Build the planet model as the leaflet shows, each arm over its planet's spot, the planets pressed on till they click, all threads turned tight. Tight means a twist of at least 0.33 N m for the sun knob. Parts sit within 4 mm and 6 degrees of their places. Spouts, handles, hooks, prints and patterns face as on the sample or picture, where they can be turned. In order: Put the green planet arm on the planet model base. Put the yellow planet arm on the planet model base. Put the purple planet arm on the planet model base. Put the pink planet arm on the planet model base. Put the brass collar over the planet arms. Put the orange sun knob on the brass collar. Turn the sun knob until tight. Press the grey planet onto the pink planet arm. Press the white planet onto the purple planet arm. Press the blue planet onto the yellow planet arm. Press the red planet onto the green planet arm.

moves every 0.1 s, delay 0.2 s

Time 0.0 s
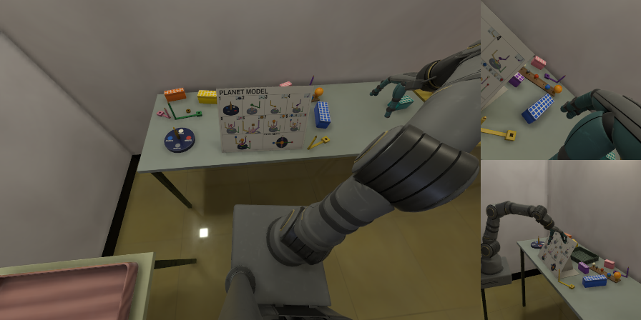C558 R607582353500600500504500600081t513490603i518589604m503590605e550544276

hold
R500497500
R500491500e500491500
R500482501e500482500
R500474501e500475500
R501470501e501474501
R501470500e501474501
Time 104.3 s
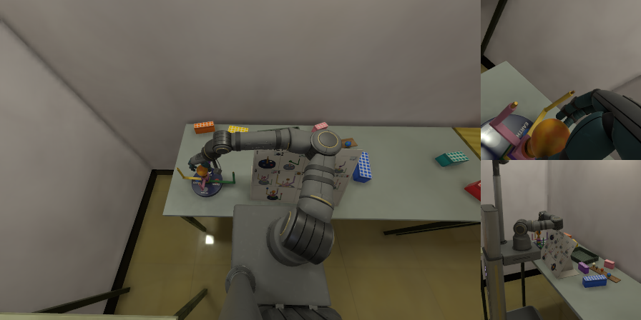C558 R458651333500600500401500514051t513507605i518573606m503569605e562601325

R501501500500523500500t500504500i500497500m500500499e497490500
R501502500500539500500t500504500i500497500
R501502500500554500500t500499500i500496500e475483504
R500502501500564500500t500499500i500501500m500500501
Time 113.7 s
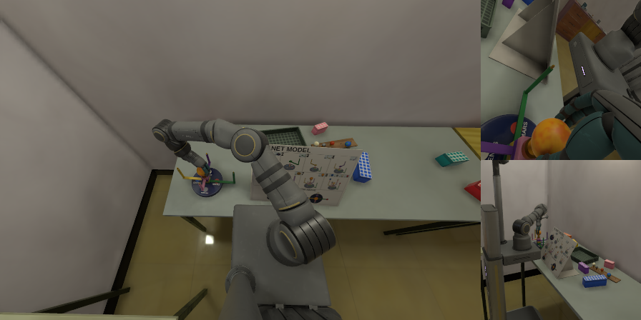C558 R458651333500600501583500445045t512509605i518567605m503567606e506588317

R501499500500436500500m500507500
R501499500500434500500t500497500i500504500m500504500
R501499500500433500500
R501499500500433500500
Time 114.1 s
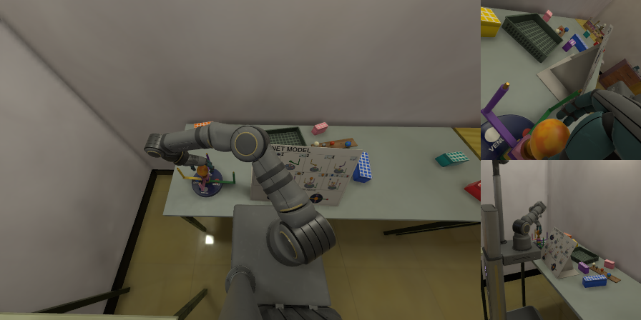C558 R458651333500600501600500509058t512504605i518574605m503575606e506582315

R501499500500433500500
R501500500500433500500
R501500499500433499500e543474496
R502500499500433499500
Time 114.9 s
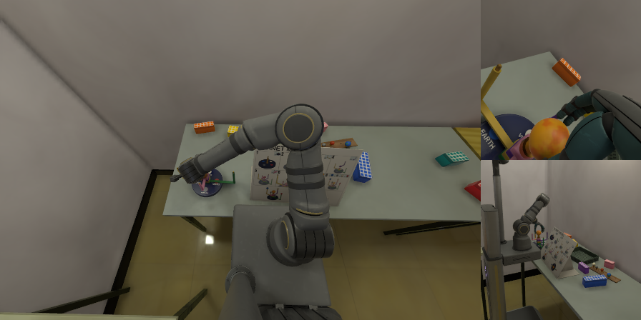C558 R458651333500600500482500598059t512503605i518575605m503575606e530563311

R501500500499441501500
R501499502500448502500
R500499503500455502500e536541525
R499498502500464502500e535553530
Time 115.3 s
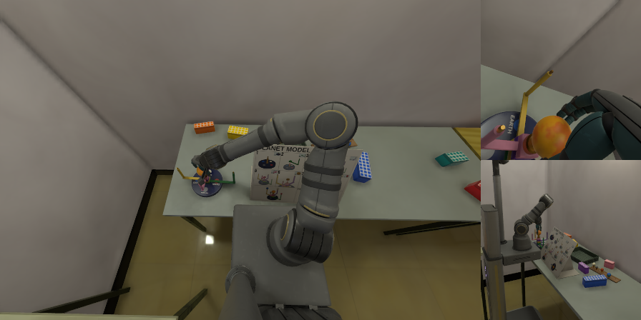C558 R458652333502600499418502557059t512503605i518575605m503575606e545562310

R500498502500473501500e529556528
R500499499500480500500e524565525
R501500500500488500500e519571521
Re512555513
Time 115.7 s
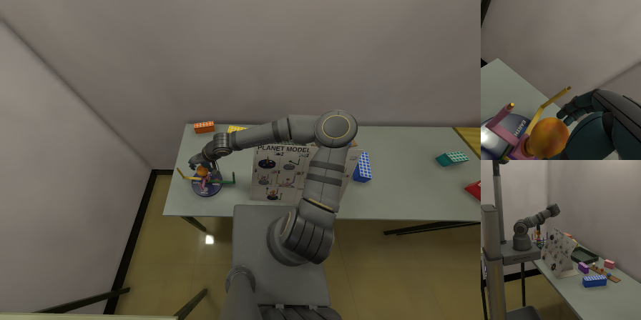C558 R458651333500600500402500519059t512503605i518575605m503575606e557577319

hold
hold
hold
R500500499t500499500i500499500m500499500
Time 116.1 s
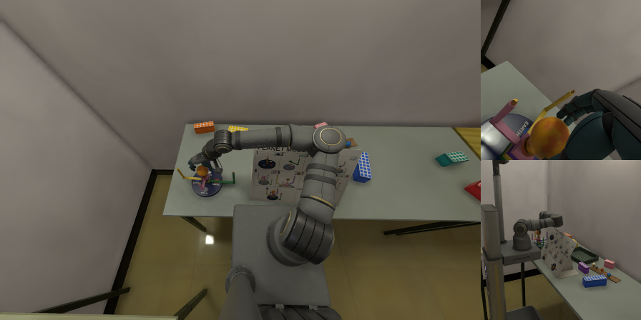C558 R458651333500600500401500511059t512503605i518575605m503575606e562596324

R500500499500501500500t500503500i500495500m500495500
R500500499500503500500
R500500499500504500500i500496500m500495500
R500499499500505500500t500503500i500495500m500494500
R500499500500508500500t500503500i500495500
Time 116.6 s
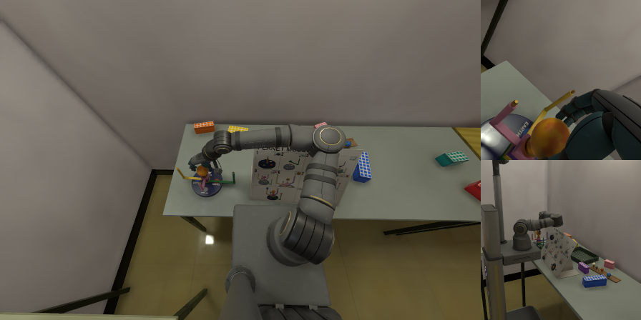C558 R458651333500600500401500513053t512505605i518570605m503571606e562595324

R501500500500515500500t500503500i500495500m500494500
R501501500500523500500t500503500i500498500m500494500e496486498
R501502500500538500500t500503500i499500500m500499500e489487500
R501502501500552500500t500504500i500501500m500499499
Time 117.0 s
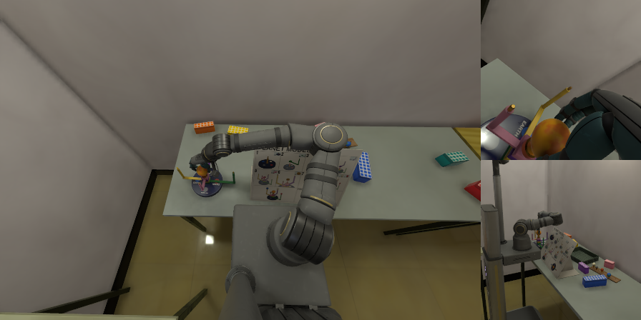C558 R458651333500600500403500526045t512508605i518566606m503566606e561592324

R501503501500562500500t500504500e463487506
R501502502500566500500t500504500
R501502502501568500500t500503500i500497500e441495506
R501501502501569500500t501510498i499492499m500495499
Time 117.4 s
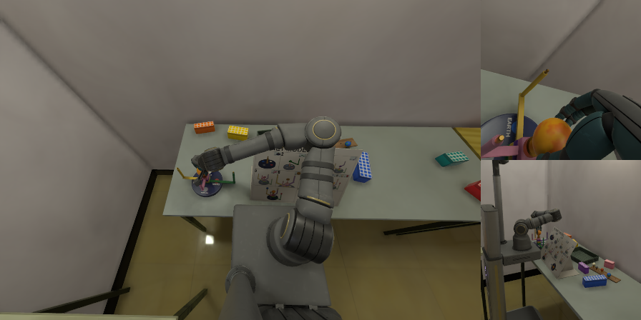C558 R458652333500600499436501577043t512512605i518567606m503567605e554587324

R502501501501569499500t501517497i499488498m500493499
R502501500500568499500t502520496i499488498m500493499e438495490
R502501500500567498500t502521496i499488498m500492499e440485481
R503501500501567499500t501520496e443478473
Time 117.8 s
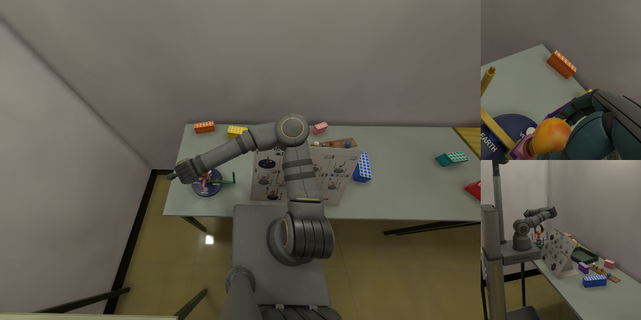C558 R458652333499600499515501599040t513512604i518565605m503565605e534586326

R502500500501568499500e450484473
R502500500501568500500e458495477
R502500500500568500500e467504483
R501500500500568500500
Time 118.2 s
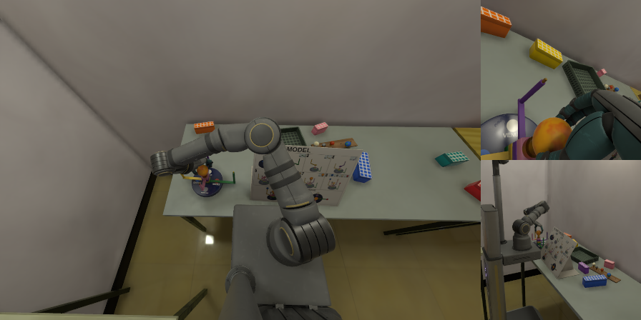C558 R458653333500600500583500556040t514512604i518565605m503565605e514580318

R501500499500568500500
R501500499500566500500
R501500499500555500500
R501500500500540500500
